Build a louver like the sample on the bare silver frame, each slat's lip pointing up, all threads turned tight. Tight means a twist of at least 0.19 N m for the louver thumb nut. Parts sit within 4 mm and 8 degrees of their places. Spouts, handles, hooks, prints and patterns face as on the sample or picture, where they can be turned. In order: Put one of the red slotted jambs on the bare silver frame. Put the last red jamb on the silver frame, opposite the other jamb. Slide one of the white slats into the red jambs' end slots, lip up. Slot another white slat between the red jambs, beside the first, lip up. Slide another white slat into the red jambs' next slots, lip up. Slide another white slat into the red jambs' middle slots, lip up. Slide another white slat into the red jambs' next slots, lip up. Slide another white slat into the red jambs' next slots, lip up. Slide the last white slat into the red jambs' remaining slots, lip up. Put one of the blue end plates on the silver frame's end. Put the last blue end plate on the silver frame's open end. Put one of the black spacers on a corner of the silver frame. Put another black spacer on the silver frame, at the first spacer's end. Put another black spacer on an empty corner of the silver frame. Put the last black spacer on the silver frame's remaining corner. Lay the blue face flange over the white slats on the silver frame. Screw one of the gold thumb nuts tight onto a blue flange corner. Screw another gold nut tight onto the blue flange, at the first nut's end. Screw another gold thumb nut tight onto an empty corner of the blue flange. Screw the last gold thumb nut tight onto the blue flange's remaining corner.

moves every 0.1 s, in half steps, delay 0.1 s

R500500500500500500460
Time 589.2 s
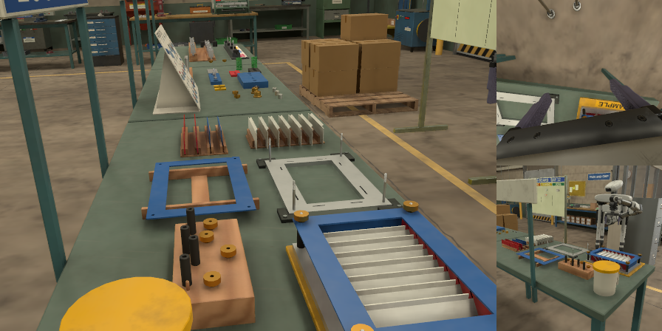C521 R630560471499600500548500412110e716527454

R492504499500496500460
R481510498500488500460
R463518495500478500500
R446526494500468500460
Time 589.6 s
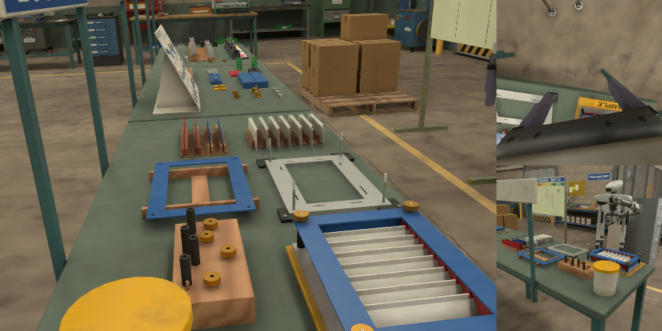C521 R628561470499600500553500415096e715527454

R436532492500462500460
R431534492500460500460
R430532491499458502460e438510502
R430532491499458502460e434526497
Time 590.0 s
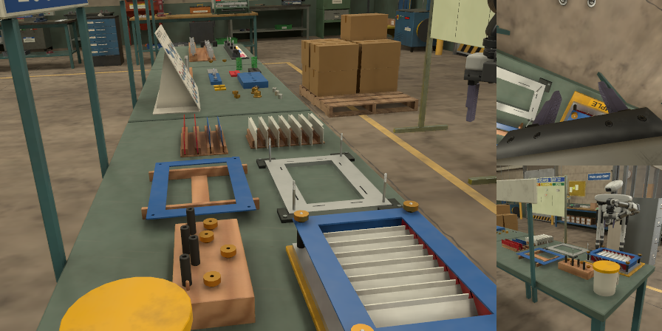C521 R615568469500600500573500432066e704526455

R430534491500458500460e433528499
R430534491500460500500
R430534491497460501500
R431534492499458502500
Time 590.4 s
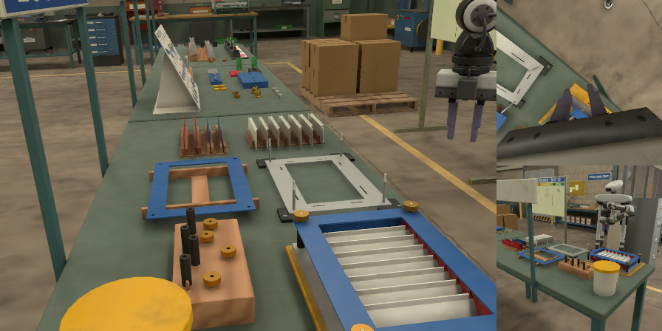C521 R601574467500600500590500456027e691530455

R431534492499458502500
R430532491499458502500
R430532491500460500500
R430532491500460500500
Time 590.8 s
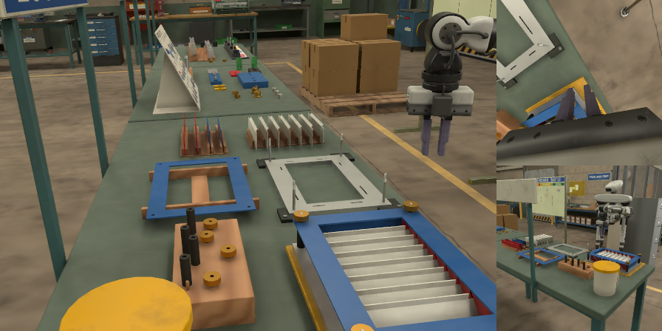C521 R586581466500600500599500484018e678533458

R430534491499458502500
R430534491497458501500
R430534491499458502500
R430534491499460502500
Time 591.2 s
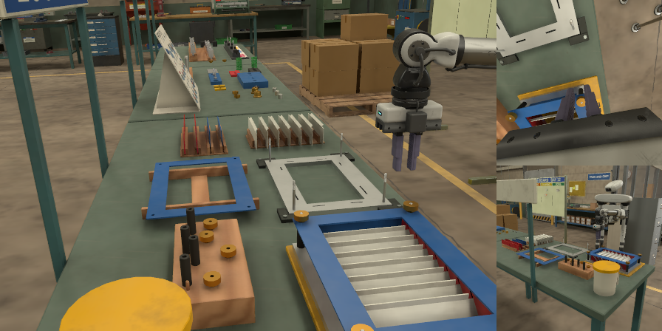C521 R572588464500600500599500513018e664538464

R431534492499460502500
R433530493499460502500
R444526493499466502500
R459518495498476499500
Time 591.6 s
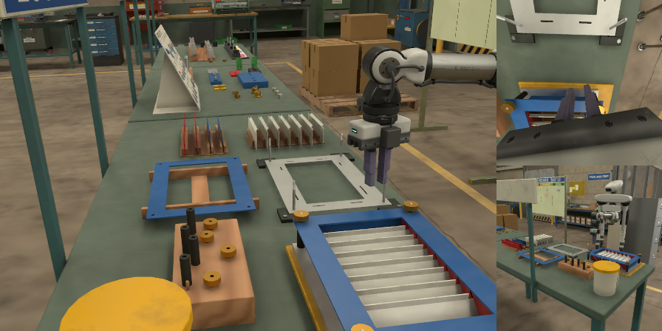C521 R559595462500600500591500541018e650544474

R476510496498488499500
R489504500499496502500
hold
hold
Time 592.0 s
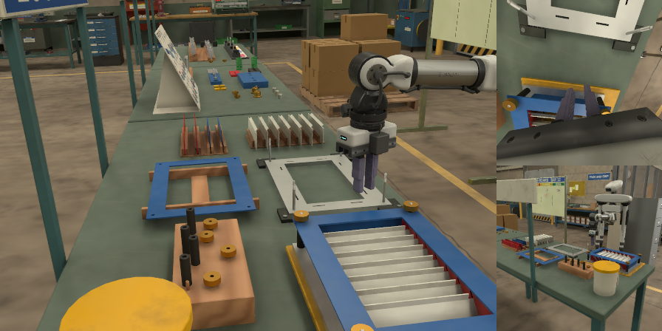C521 R554597462500600500588500548018e643547481

R501498498500500500500
hold
R500500500
hold
B501498499
B504494497
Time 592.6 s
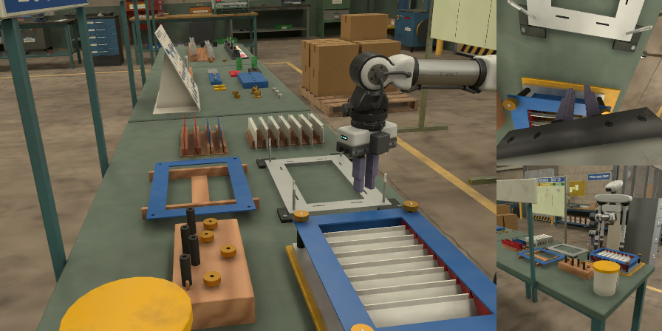C521 R554597462499600500588501548018e643547480

B507489494
B509484492
B512480490
B514477488
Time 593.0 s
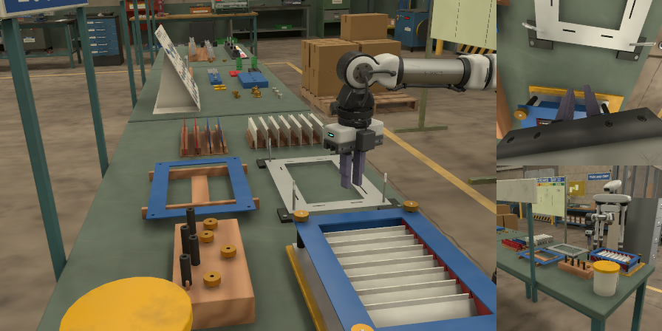C521 R548597468499600500588501547018e638547484

B516473486
B518469484
B520466483
B522463481
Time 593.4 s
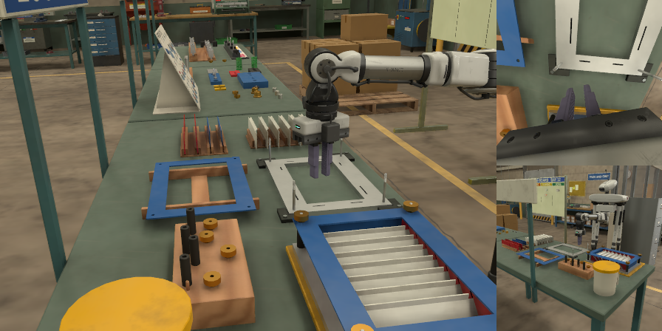C521 R533597484499600500590501543018e624547496

B524460479
B525458478
B526456477
B527454477
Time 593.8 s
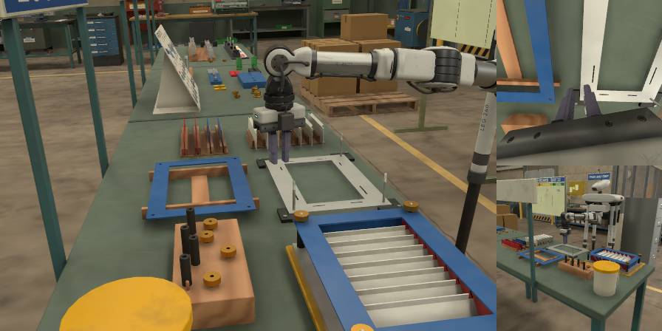C521 R512597508499600500593501538018e605547513

B527453476
B528452476
B528452475
B528452475
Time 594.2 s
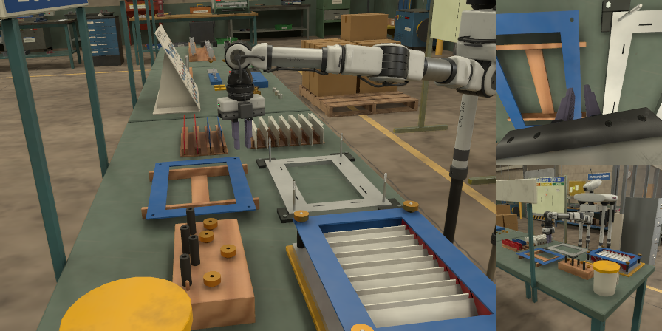C521 R490597537499600500595501531018e583547536

B527453475
B527453476
B527455477
B526456478
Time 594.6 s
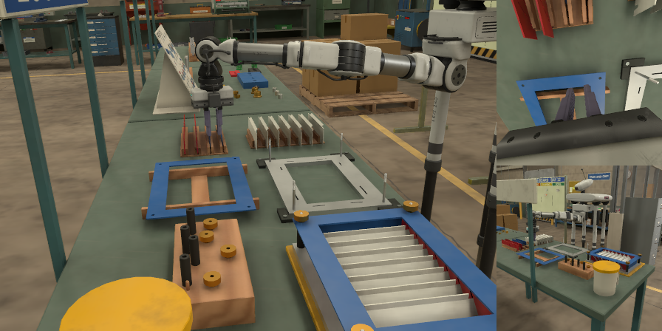C521 R470597568499600500597501524018e563547561

B524459479
B523461480
B521464481
B520467483
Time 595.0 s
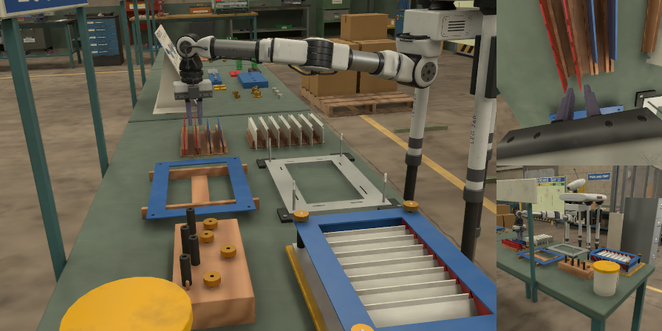C521 R454597596499600500598501519018e546547583

B517470485
B515474487
B513478489
B511483491
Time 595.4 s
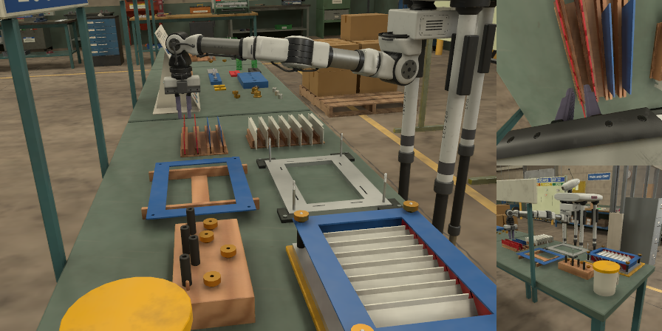C521 R444597616499600500599501515018e535547600

B509487493
B506491495
B503495497
hold
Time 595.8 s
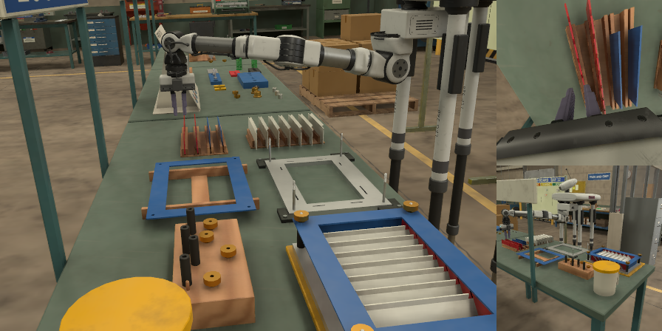C521 R440597624499600500599501513018e529547609

hold
hold
hold
hold
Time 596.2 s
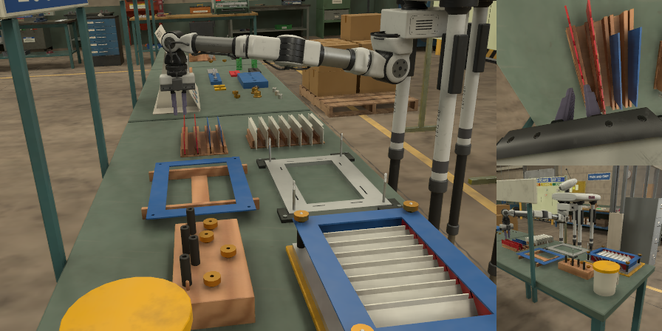C521 R440597624499600500599501513018e529547609

R507518494
R512536488
R513558486
R510564491
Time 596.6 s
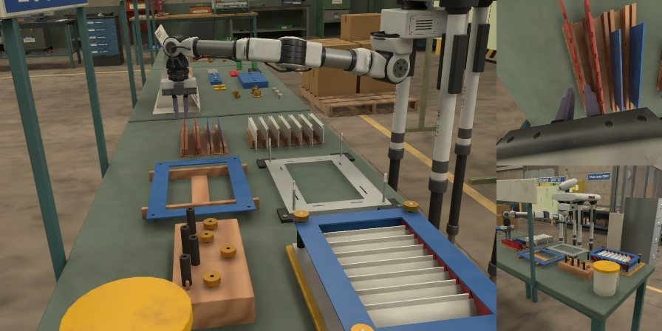C521 R441601623499600500599501513018e530548606

R506560496
R503546499
R500526500
hold
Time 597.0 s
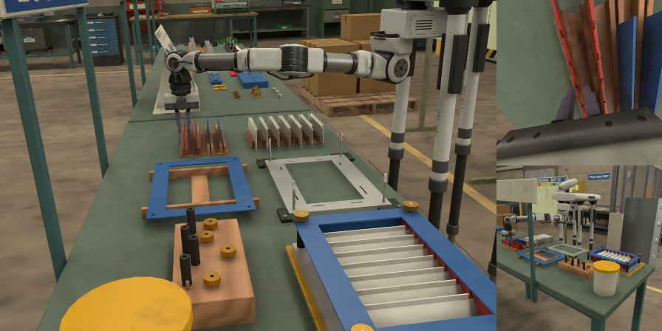C521 R442612622499600500599501513018e531553602

hold
R500498500500500500481
hold
hold
hold
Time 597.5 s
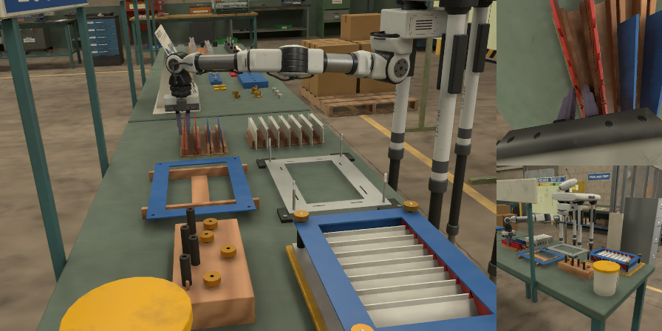C521 R442613622499600500599501513007e531553601

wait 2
R500496500
R500480500
R500454500
R500420500
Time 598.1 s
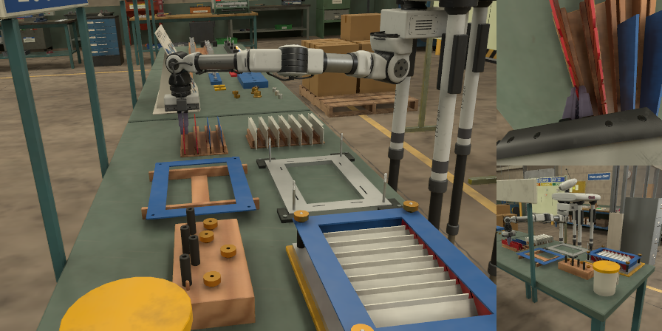C521 R442612622500600500599500513003e531553602

R504398495
R525406472
R551432443
R571466417
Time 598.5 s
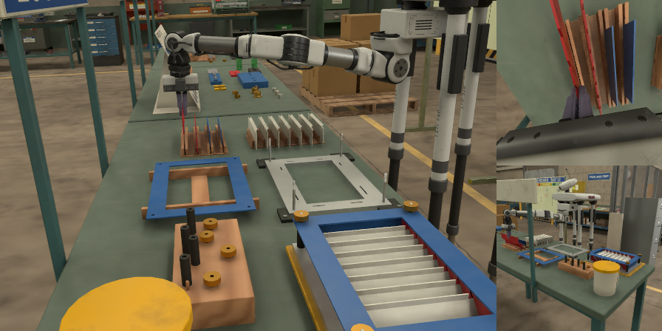C521 R444595621499600500599501512003e533544601

R577486407501498498500
R580498406
R581500409
R581500409
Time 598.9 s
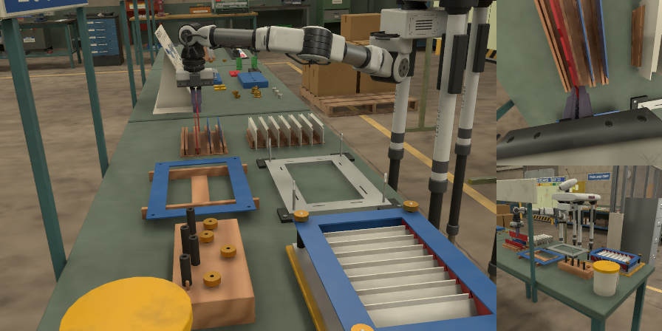C521 R458590603499600500599501513002e547539581

R579500408
R580500406
R579500408
R579498408
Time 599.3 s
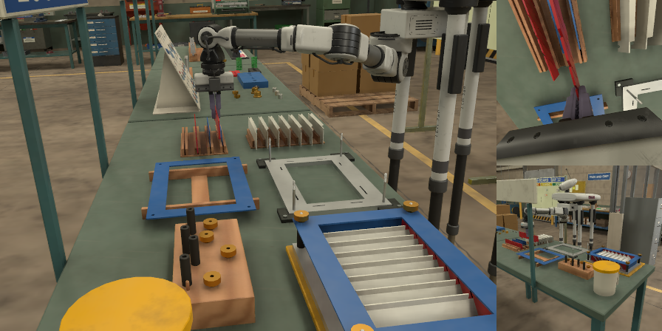C521 R474590584499600500599501513002e563537566

R579498408
R579498408
R578498410
R578500410
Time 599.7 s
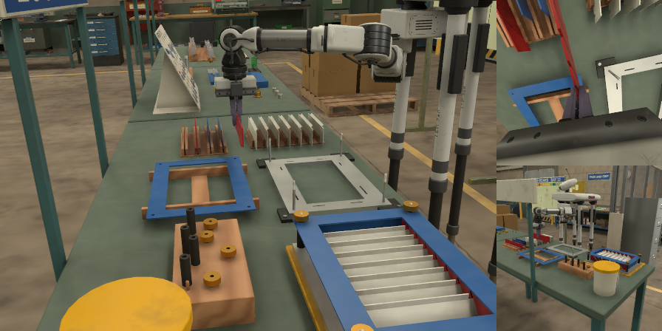C521 R490590565499600500599501513002e581537557

R578500410e579496480
R579498408
R578498410
R577504409500500500500
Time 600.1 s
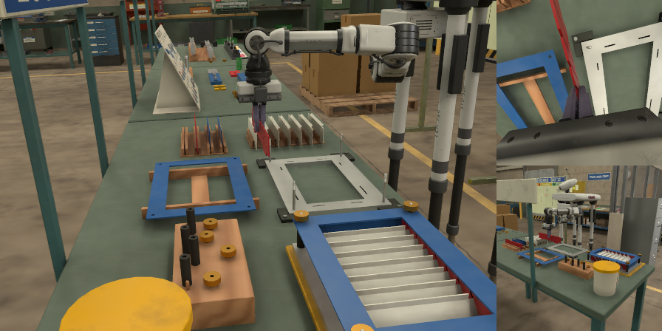C521 R506590547499600500599501513002e597536552

R572516414
R554548436
R534578462
R513580486
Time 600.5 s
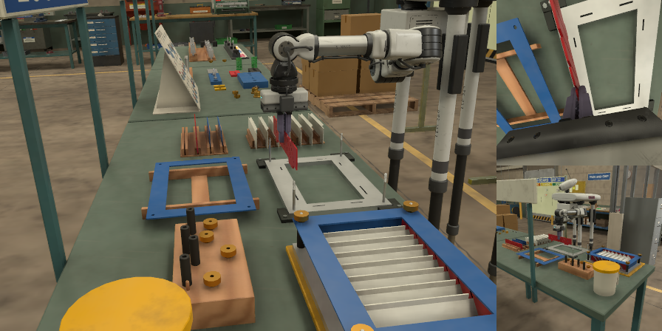C521 R520594530499600500599501513002e609540549

R504560495
R499532502
R499512502
R500502500
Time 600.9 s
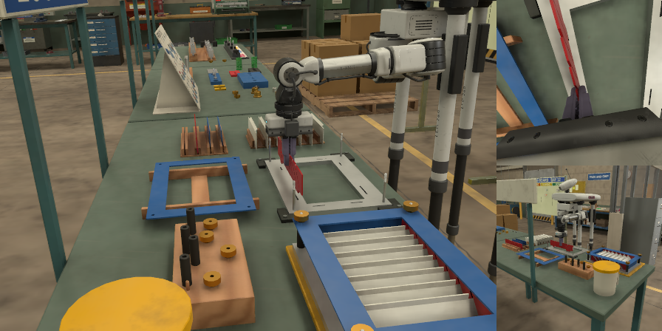C521 R522608528500600500599500513002e611546547

R500500500
hold
hold
R498506499
R497514497
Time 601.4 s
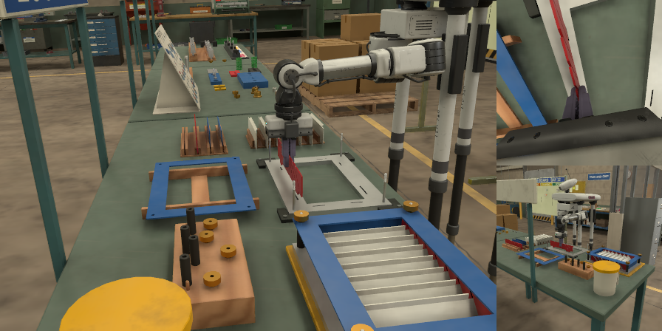C521 R522608528499600500599501513002e611546547

R499520497
R498516499
R500514500
R500514500
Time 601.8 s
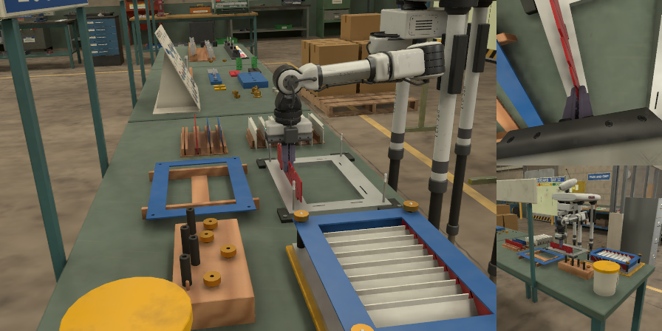C521 R522612527500600500599500513003e610548547

R500510500
hold
hold
R500500500500500500511
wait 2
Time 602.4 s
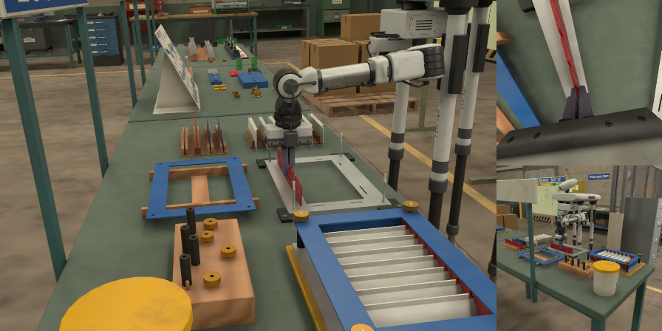C521 R521614527500600500599500513003e610549547

hold
hold
hold
R500496500
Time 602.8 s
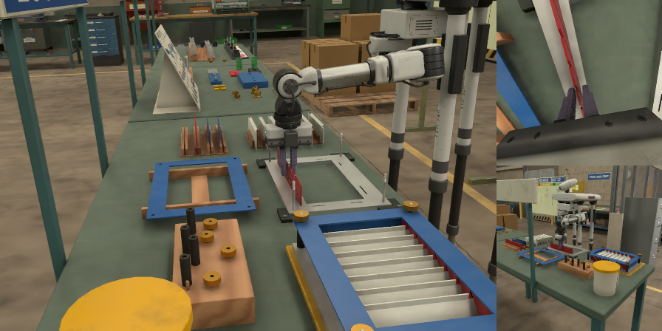C521 R521614527500600500599500513014e610549547

R500480500
R499458502
R490434513
R478424530500500500504
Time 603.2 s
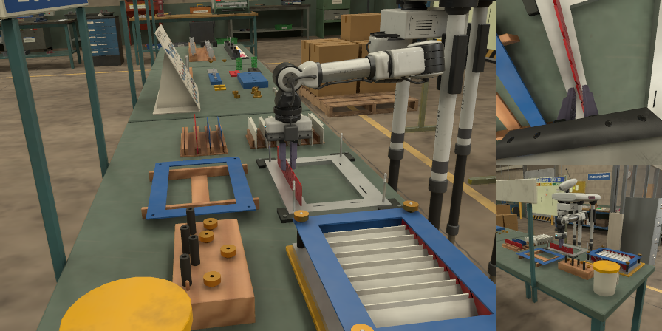C521 R521608528500600500599501513014e610547547

R457446558
R441476581
R430496596
R427500597
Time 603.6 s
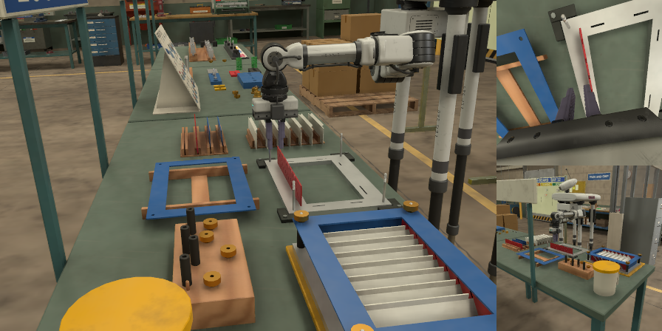C521 R512599540500600500599500513018e604542549

R429502598
R430502596
R430502596
R428502595
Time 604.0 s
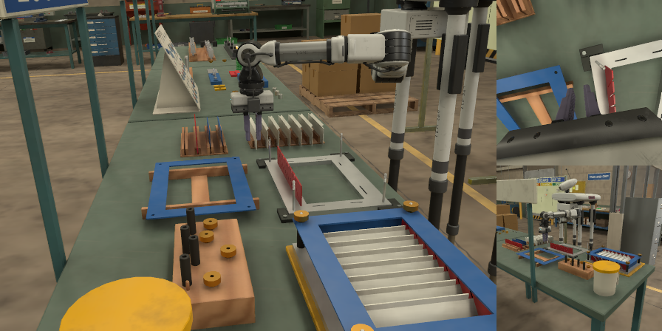C521 R498599560500600500599500513018e590541552

R428502595
R430500596
R430500596
R430500596
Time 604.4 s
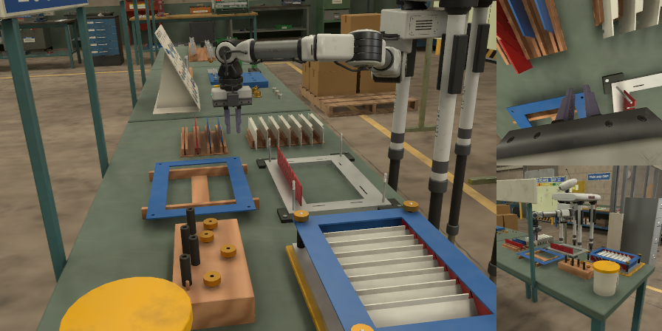C521 R483600580500600500599500513018e574541558

R428502595
R428502595
R428502595
R430500596
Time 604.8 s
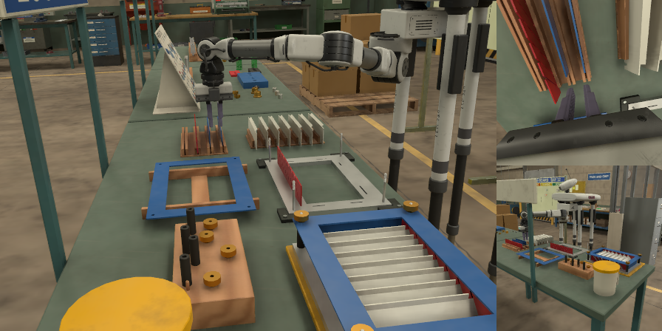C521 R469600600500600500599500513018e557542569

R431500594
R436502588
R448504569
R464504548
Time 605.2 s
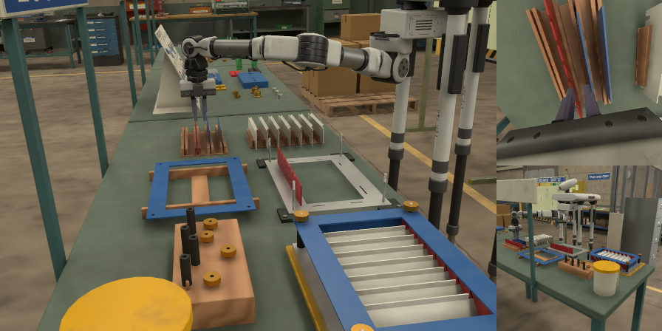C521 R456600618500600500599500513018e542544585

R480502526
R491500511
R497500503
hold
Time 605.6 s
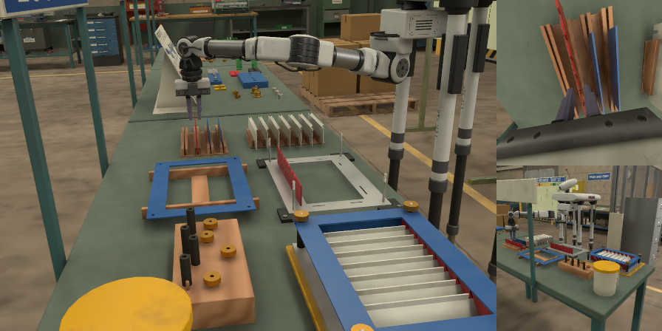C521 R452601623500600500599500513018e537545592

hold
R500514500
R500528500
R500544500
R501548498
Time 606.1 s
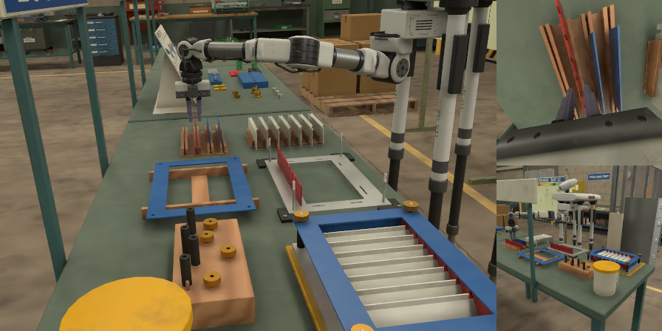C521 R452603624500600500599500513018e537547592

R500544500
R500532500
R501518503
R500506500
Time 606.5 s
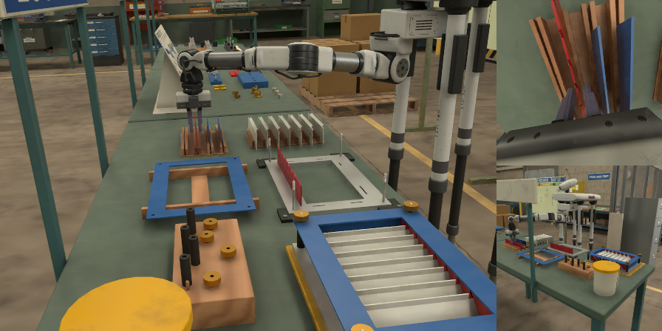C521 R452612623500600500599500513018e537551591

hold
R500500500500500500482
R500500500
hold
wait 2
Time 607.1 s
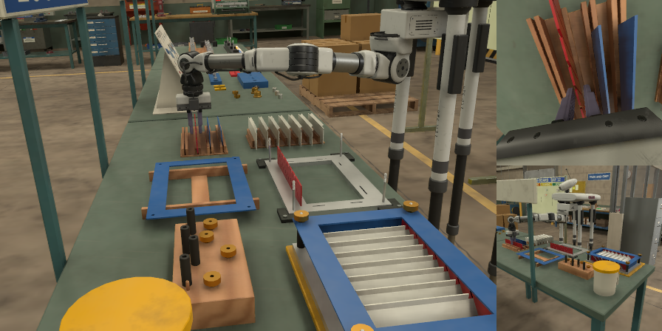C521 R452613623500600500599500513018e537551591

hold
hold
hold
hold
hold
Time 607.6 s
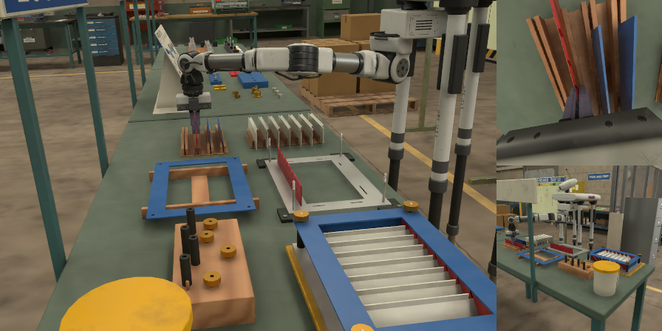C521 R452613623500600500599500513003e537551591

R500496500
R500480500
R500456500
R500422500
R503400497
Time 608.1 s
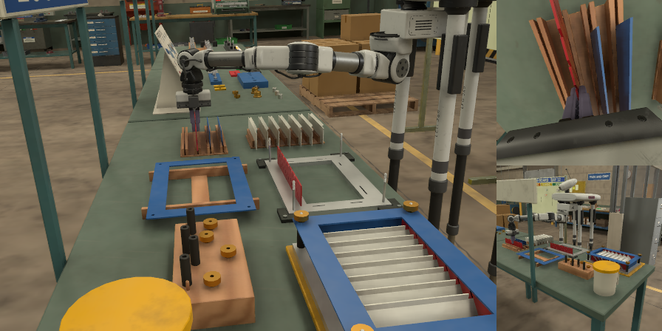C521 R452609623500600500599500513003e537549591

R527406477
R557432455
R581464435e572460420
R590486428
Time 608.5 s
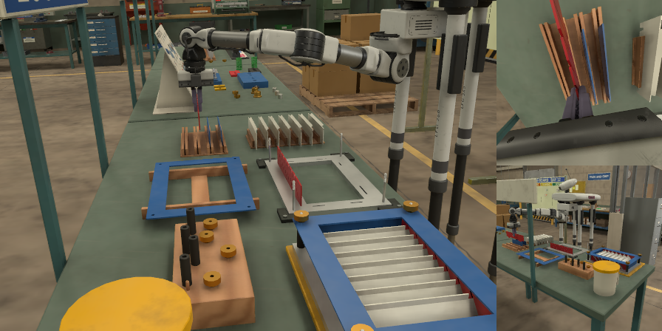C521 R457592619499600500599501513002e542540587

R595498426
R595500426
R595500426
R595500426
